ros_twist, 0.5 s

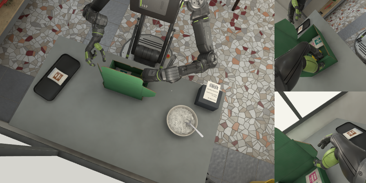R 500 -167 162, 61 67 -43, 74 -67 0, 44, tips 15 17 124, 23 77 125, 6 77 125, -10 41 63, -21 39 58. L 461 111 78, 0 -1 -100, 1 100 -1, 4, tips 15 -36 124, 23 -56 126, 6 -55 125, -10 -43 56, -22 -42 51. Base. Camera 893 154 1134, -30 -7 -95, -34 94 4

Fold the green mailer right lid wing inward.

right_twist: {linear: {x: 0.075, y: -0.072, z: 0.003}, angular: {x: 0.01, y: 0.00, z: 0.71}}
right_gripper: {position: 0.049}
right_thumb: {thumb_x: 0.000, thumb_y: 0.000, thumb_z: 0.000}
right_index: {index_x: 0.000, index_y: 0.000, index_z: 0.000}
right_middle: {middle_x: 0.000, middle_y: 0.000, middle_z: 0.000}
right_ring: {ring_x: 0.000, ring_y: 0.000, ring_z: 0.004}
right_little: {little_x: 0.000, little_y: 0.000, little_z: 0.002}
left_twist: {linear: {x: 0.000, y: -0.001, z: 0.000}, angular: {x: 0.00, y: 0.00, z: 0.00}}
left_gripper: {position: 0.000}
left_thumb: {thumb_x: 0.000, thumb_y: 0.000, thumb_z: 0.000}
left_index: {index_x: 0.000, index_y: 0.000, index_z: 0.000}
left_middle: {middle_x: 0.000, middle_y: 0.000, middle_z: 0.000}
left_ring: {ring_x: 0.000, ring_y: 0.000, ring_z: 0.000}
left_little: {little_x: 0.000, little_y: 0.000, little_z: 0.000}
cmd_vel: {linear: {x: 0.000, y: 0.000}, angular: {z: 0.000}}
